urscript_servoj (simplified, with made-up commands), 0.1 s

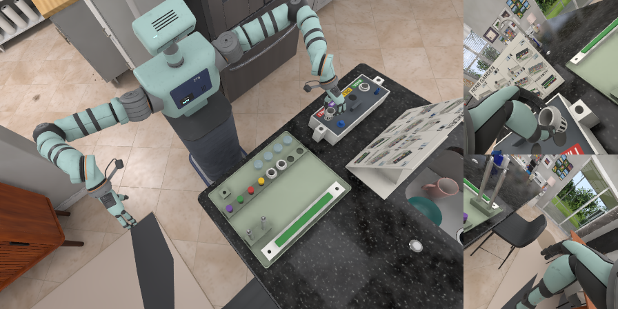R joints 113 116 -88 116 -113 84 -169, 415 -439 1189, 0 0 -100, 98 -18 0, 81, tips 13 -10 103, 18 89 104, 3 90 105. L joints 88 94 -81 106 94 -67 69, 522 395 1076, 0 -1 -100, -98 -19 0, 30, tips 13 -18 104, 20 -60 105, 5 -62 105. Torso joints 271. Base. Camera 795 -179 1904, -41 15 -90, 59 80 -13
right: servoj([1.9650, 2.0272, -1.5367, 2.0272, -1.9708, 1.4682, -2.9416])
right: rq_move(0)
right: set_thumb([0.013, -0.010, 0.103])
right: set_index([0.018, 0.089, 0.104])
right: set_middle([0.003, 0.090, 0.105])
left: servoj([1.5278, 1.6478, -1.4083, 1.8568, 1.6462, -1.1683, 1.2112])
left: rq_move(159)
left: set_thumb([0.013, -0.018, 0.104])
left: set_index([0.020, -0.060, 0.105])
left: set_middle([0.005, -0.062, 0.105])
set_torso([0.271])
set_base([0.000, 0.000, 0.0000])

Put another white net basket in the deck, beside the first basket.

left: servoj([1.4909, 1.7105, -1.3999, 1.7823, 1.6807, -1.1250, 1.1010])
left: rq_move(206)
left: set_thumb([0.014, -0.029, 0.102])
left: set_index([0.019, -0.055, 0.104])
left: set_middle([0.005, -0.055, 0.103])
set_base([0.000, 0.000, -0.0001])
